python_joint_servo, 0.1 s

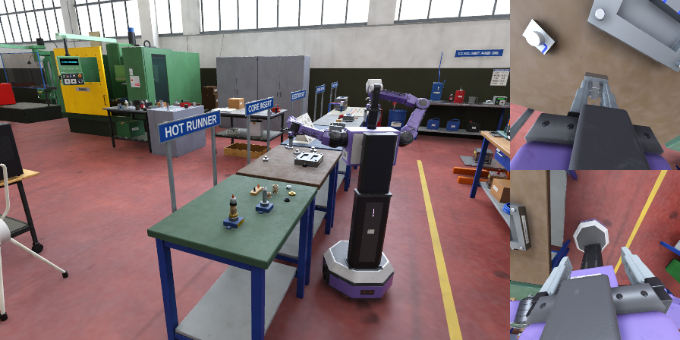R joints 152 37 74 105 6 -124 110, 342 -106 369, 0 0 -100, 0 -100 0, 94. L joints 120 64 55 73 71 104 52, 544 495 117, 0 0 -100, -98 18 0, 26. Torso joints 745. Base. Camera -2020 806 763, 95 0 -32, 0 -100 0
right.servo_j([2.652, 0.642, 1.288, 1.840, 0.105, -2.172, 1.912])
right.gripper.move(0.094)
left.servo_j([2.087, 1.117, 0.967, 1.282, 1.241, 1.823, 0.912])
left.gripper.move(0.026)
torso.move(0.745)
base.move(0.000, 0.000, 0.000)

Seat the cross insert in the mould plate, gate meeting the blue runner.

right.servo_j([2.653, 0.645, 1.289, 1.843, 0.104, -2.171, 1.913])
left.servo_j([2.209, 1.199, 0.935, 1.590, 1.195, 1.859, 0.553])
left.gripper.move(0.000)
